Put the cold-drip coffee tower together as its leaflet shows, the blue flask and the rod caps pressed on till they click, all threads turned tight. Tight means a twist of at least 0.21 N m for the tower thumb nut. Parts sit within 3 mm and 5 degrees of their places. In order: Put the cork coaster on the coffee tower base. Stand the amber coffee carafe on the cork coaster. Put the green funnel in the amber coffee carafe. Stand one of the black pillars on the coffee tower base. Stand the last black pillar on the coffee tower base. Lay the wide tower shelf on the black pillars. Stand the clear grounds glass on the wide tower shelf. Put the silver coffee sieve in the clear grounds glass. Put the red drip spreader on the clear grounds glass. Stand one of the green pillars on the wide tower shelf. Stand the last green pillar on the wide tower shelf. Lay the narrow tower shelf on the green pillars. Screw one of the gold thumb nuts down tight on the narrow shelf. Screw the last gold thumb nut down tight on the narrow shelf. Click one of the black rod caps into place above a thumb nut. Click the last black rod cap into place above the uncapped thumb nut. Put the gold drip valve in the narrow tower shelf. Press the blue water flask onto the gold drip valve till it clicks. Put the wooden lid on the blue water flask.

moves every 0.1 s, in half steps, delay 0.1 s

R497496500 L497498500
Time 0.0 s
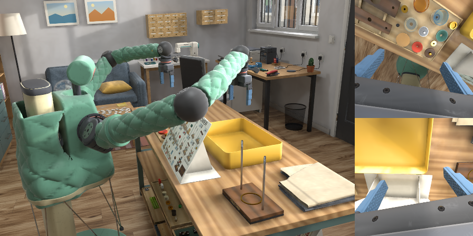C519 R570610622500600500551500414110e507577514 L482613741500600500551500414110e381579814

R496494501 L497494500
R496486501e506488510 L497486500e510494499
R496474501e506474510 L497476503e508482501
R496462501e506462510 L496464501e508470501
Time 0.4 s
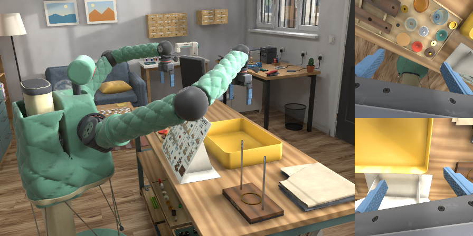C519 R570607622500600500551500414110e507575514 L482610741500600500551500414110e381576814

R496454501e508460512 L496456501e510464499
R497446500e509456513 L497446500e510460497
R498448501e508456512 L497448500e512462498
R498452501e508456512 L497454500e510464499
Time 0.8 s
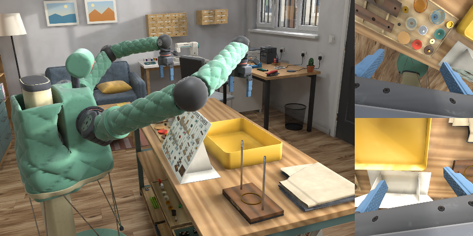C519 R570597622500600500551500414110e507566514 L482600741500600500551500414110e381567814

R497456500e508458512 L497460503e510464499
R496456501e506456510 L497458503e510464499
R496456501e506456510 L496456501e510464499
R496456501e508456512 L497456500e510462499
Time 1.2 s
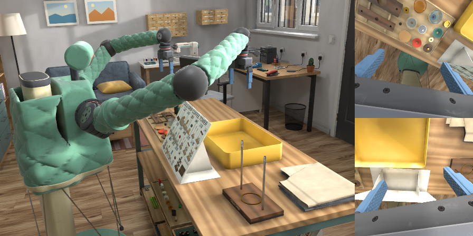C519 R570588622500600500551500414110e507557514 L482591741500600500551500414110e381558814

R497456500e508456512 L497456500e510462499
R497454500e508456512 L497456500e510462499
R496456501e508458512 L496460501e510466499
R496456501e508458512 L496458501e510466499
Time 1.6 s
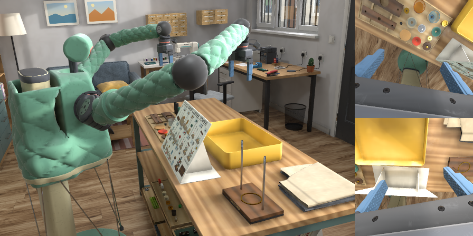C519 R570579622500600500551500414110e507548514 L482582741500600500551500414110e381549814

R497456503e508458512 L496456501e510464499
R497456500e508458512 L497458500e510464499
R497458500e508460512 L497460500e510466499
R496458501e508460512 L498458501e510466499
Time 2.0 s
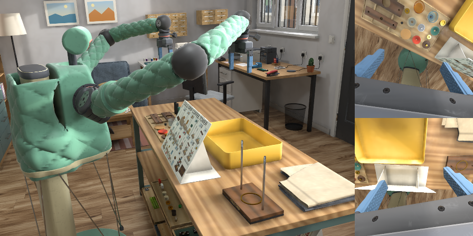C519 R570570622500600500551500414110e507539514 L482573741500600500551500414110e381541814

R496460501e508460512 L497460503e510468499
R496460501e508460512 L496462501e510468499
R496460501e509460511 L496462501e510468499
R496464501e509460511 L496466501e511468501
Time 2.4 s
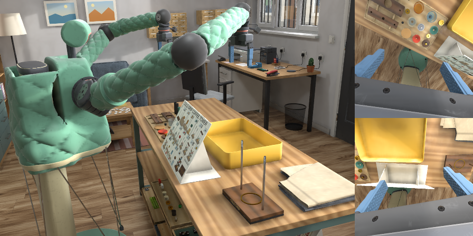C519 R570562622500600500551500414110e507531514 L482565741500600500551500414110e381532814

R497474500e509466511 L497476500e511474501
L497488500
hold
hold
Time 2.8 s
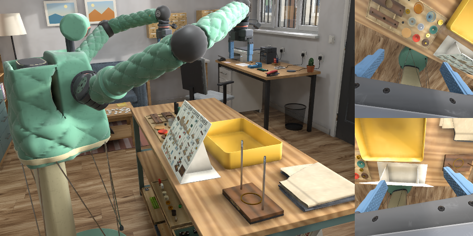C519 R570560622500600500551500414110e507528514 L482563741500600500551500414110e381529814

hold
hold
hold
B497497496
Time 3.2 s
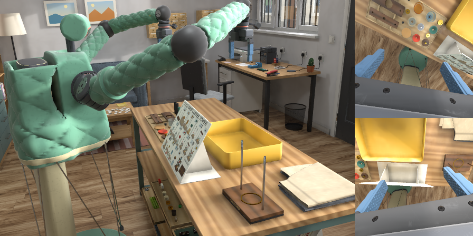C519 R570560622500600500551500414110e507527514 L482563741500600500551500414110e381529814

B492490487
B485481476
B477473467
B470465457
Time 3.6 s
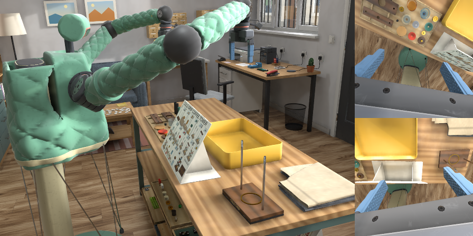C519 R567560600500600499545499411110e496528494 L487563724500600499545500411110e392528802

B466460449
B461455441
B457452437
B455450435
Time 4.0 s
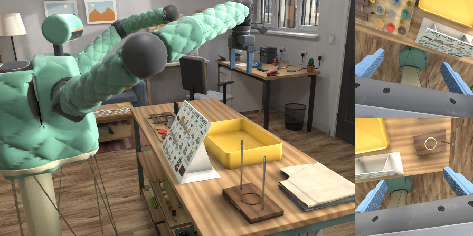C519 R553560540500600500530500404110e466528449 L495563676500600500530500404110e414528771

B456450435
B457451435
B459454439
B463459446
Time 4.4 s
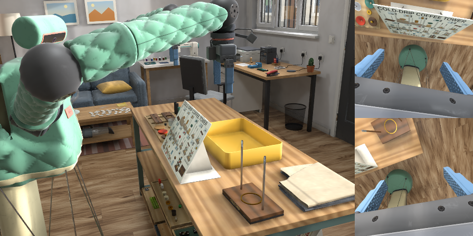C519 R525560477500600501511501401110e423527406 L494562622500600501511501401110e433529732

B468463453
B475470461
R501496507 B481477470
B488486482
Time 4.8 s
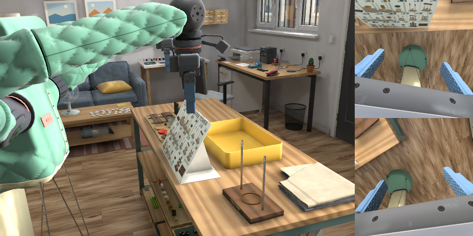C519 R502560443500600501499501400110e394527384 L489562591500600500499500400110e441529707

B495494492
hold
hold
hold
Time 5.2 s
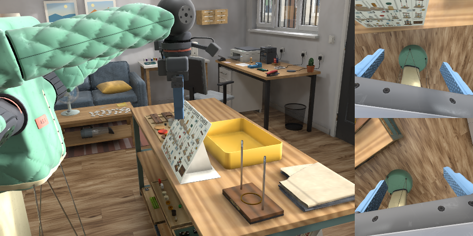C519 R500560440500600500498500400110e390527382 L489563588500600500498500400110e442529703

hold
hold
hold
hold
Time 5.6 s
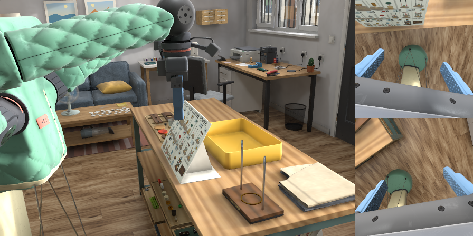C519 R499560439500600500498500400110e389528381 L488562586500600500498500400110e442528702

hold
hold
R495496497500502500500 L495512525
R490496488 L492526549500498500500
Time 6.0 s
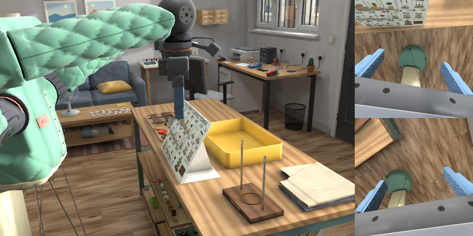C519 R500560439500600500497500400110e389528381 L488564589500600500498500400110e441530704

R483496480500506500500 L490542574500494497500
R479496476500508500500 L490550590500490497475e457542563
R476496465500510500500 L488554597500484497500
R471496456499512498500 L489554598499482496500
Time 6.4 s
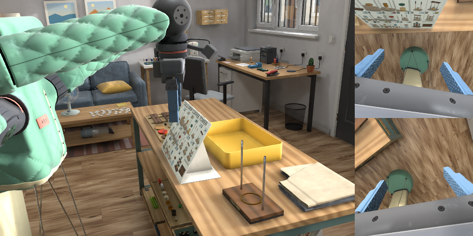C519 R496560433500600501492501400110e385531378 L486574607502600500506500400102e430539719

R469498448499516498500e476520484 L491556597499480496500
R466498442500516500500e476524484 L491556597502480496500
R465496440500516500500e480542480 L488556597502480496500
R464498439498518501500e483548480 L489556596502480496500
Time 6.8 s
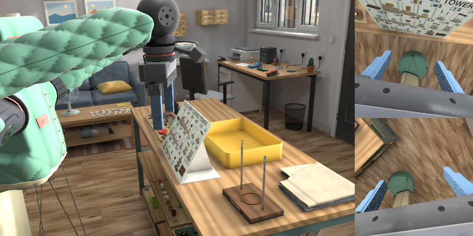C519 R489559421501600500480501402110e377539373 L485587627505600501520500402085e416550733

R463498437498518501500e477540483 L489556598502478496500
R461494439500518500500e474532485 L488556600502478496500
R461494441500518500500e476530487 L486556598502480496500
R465496446498516501500e481526490 L486556595503480495500
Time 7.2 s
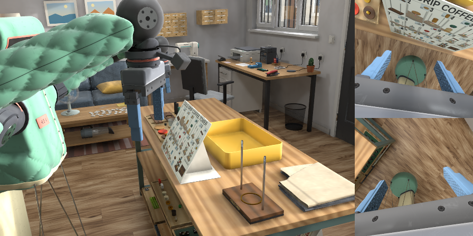C519 R482559407500600501467501406110e369549368 L482600648507600503535500406085e399561744

R470498449498514501500e482524491 L488556597503480495500
R473498452500512500500e486522493 L488554597502480496500
R475496461500512500500e489522493 L486556598502480496500
R478496468500510500500e496520495 L483556598503480495500
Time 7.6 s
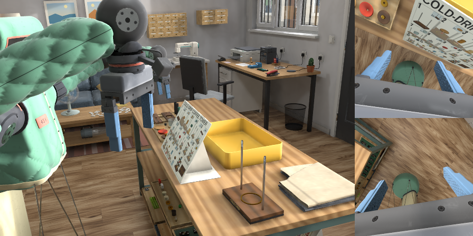C519 R476560397500600501458501409110e364556366 L480612669510599505549500413085e381571751

R483498477498506501500e503516497 L483558598503480495500
R488498486498504501500e502508499 L485556597503480497500
Re504494502 L485554597503480497500
R497496500 L485556597503478495500
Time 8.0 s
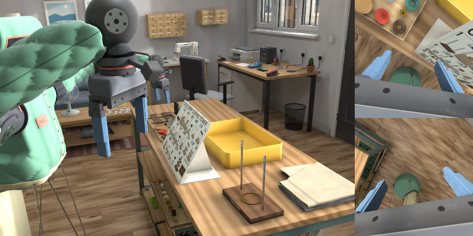C519 R474560393500600500455500411110e363559365 L477625690511599509562500421085e365579754

L484556595503480495500
L482558596505480496500
L481558595505480496500
L482560594505480496500
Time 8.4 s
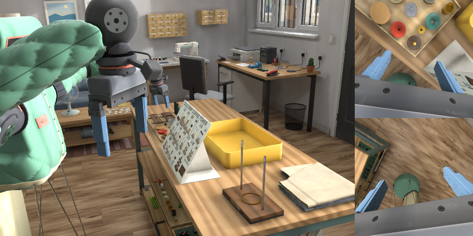C519 R474559393500600500455500411110e363559366 L473638710513598513573500432085e351585755

L482558594503480497500
L481558592503482497500e466516497
L480558591503486497500e469518497
L480556591503490497500
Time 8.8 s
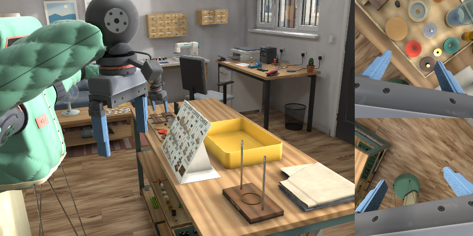C519 R474560393500600500455500411110e363559366 L470651730512598517581500442085e341588754

L480552582502494499500
L484542568
L489528546
L493516529
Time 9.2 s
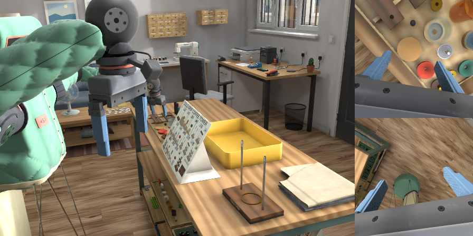C519 R474559393500600500455500411110e363559366 L467661745512598518583500444085e336589754

L496506514
hold
hold
hold
hold
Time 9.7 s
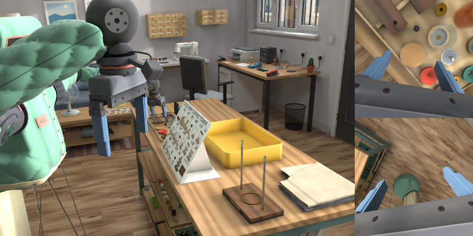C519 R474559393500600500455500411110e363559366 L466662747512598518583500444085e336589754

hold
R495496497 L497496497
L497494497
R496496498
hold
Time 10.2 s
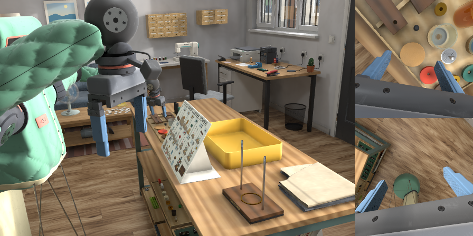C519 R473559393500600500455500411110e363559366 L466662747512598518583500444085e336589754

hold
L499518498
L499540498e517500501
L499554498e520500502
L499558498e523498502
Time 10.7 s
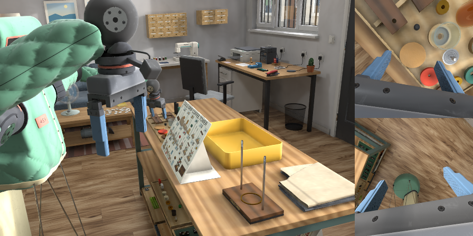C519 R473559393500600500455500411110e363559366 L466668747512598518583500444085e337589754

L497556497e525494502
L497546497e520498502
L499530498
L500518500
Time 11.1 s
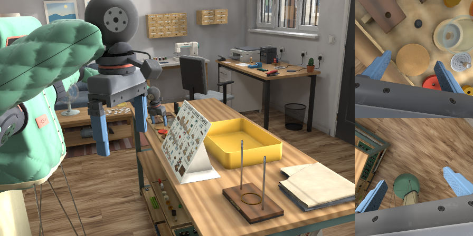C519 R473559393500600500455500411110e363559366 L466679746512598518583500444085e340589754

hold
L497500500
L497498500502498499460
L497496500502498499460
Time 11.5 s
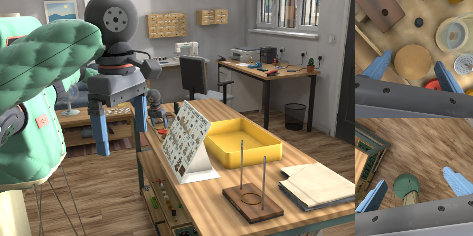C519 R473559393500600500455500411110e363559366 L466681746512598518583500444085e341589754

L499496498500500500460
L499496498500502500490
L499494498500500500490
L498482501500500500490
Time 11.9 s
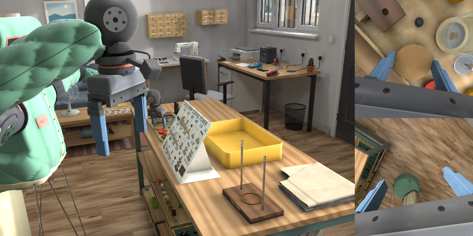C519 R473559393500600500455500411110e363559366 L466681746512597519583500444070e341589754

L498470501
L497468500
L499474498
L499484498
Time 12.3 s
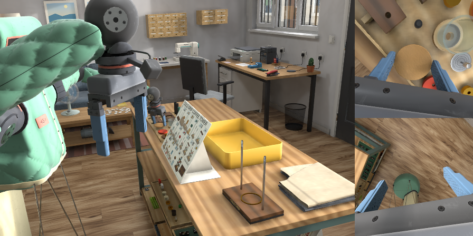C519 R473559393500600500455500411110e363559366 L466676746512597518583500444070e339589754

R497498500
hold
hold
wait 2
L502472493
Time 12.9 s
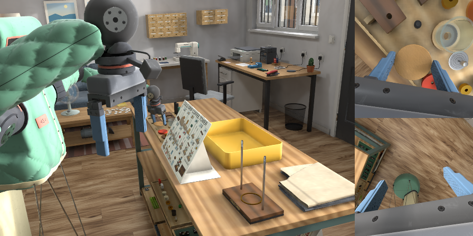C519 R473559393500600500455500411110e363559366 L466675746512597518583500444070e339589754

L506444482
L514422464
L520416449e530498501
L526414438e537496503
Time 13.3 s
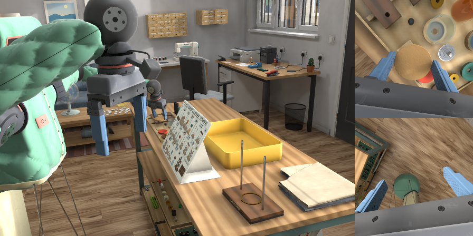C519 R473559393500600500455500411110e363559366 L470661739512597518583500444070e340588754

L530414433
L528420431498502501500
L530418430500504500500
L530418430500504500500
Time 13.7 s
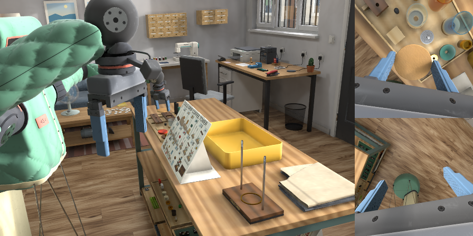C519 R473559393500600500455500411110e363559366 L476643724513597518582500443070e349586755

L530418430500504500500
L528418431500506500500
L530418433
L530420433498504501500
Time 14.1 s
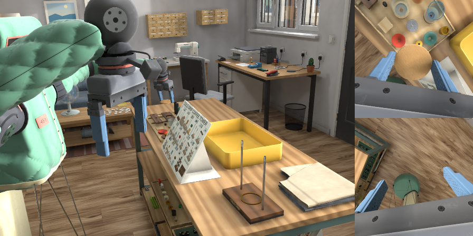C519 R473559393500600500455500411110e363559365 L483626710513597518580500440070e362581754

L531420429498504501500
L533428425500504500500e579458485
L535438418500506500500
L538460412499506498500
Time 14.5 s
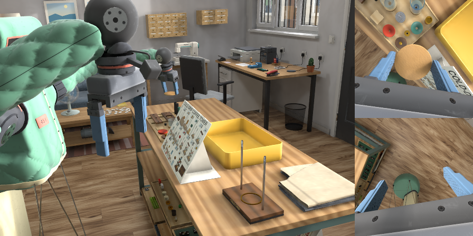C519 R473559393500600500455500411110e363559365 L491611693514598518578500437070e378573751

L540484405500506500500
L541494403500506500500
L544496400499506498500e598462461
L543498403499506498500e597464457
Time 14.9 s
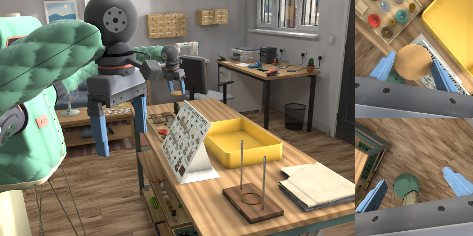C519 R473559393500600500455500411110e363559365 L500609672514597517575500434070e397565745

L541496403500508500500e596464453
L541498403500508500500
L542498401499506498500
L542498401499506498500
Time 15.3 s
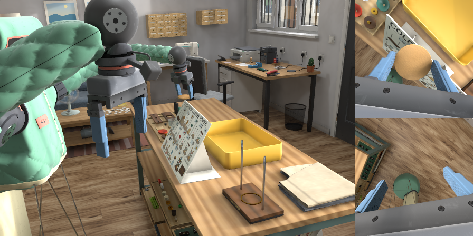C519 R473559392500600500455500411110e363559365 L510609650515597517572501430070e417559735

L542498401499506498500e592478435
L543498403499506498500e590476429
L542498404499506498500e587482426
L542498404500506500500e586486422
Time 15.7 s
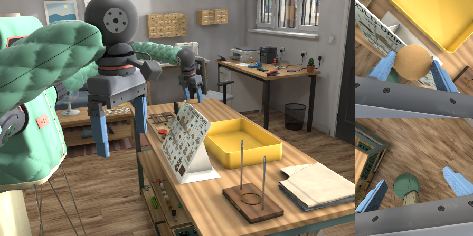C519 R473559392500600500455500411110e363559365 L520609628516597516569500427070e435554721

L542496404500508500500e582488420
L542496401499508498500e581490413
L542496401499506498500e575492413
L542498404499506498500e571496411
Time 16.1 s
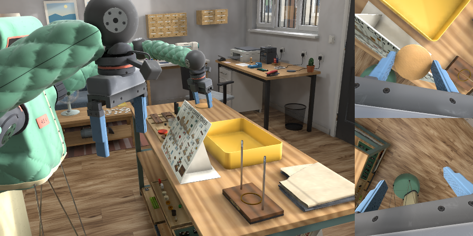C519 R473559392500600500455500411110e363559365 L530609606516598515565501424070e450551704

L542498404499506498500e569498408
L542498404499506498500e564500406
L542496404499506498500e562502400
L542496401500506500500e560504394
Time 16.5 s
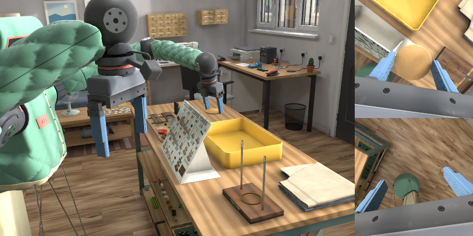C519 R473559392500600500455500411110e362559365 L540609584517598514561500421070e463549685

L542498404500508500500e554506397
L543500403499508498500
L543500403499506498500
L542500404500506497500
